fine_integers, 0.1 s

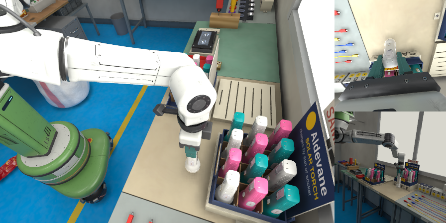R 823 -374 154, 0 -1 -100, 31 95 0, 38. Base. Camera 786 -618 630, -5 63 -78, 99 -6 -11
82284,-37356,15440,4966,30989,-77,3768,0,0,0

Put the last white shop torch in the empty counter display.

81393,-34182,18933,5089,30974,-68,43,-1,2,0
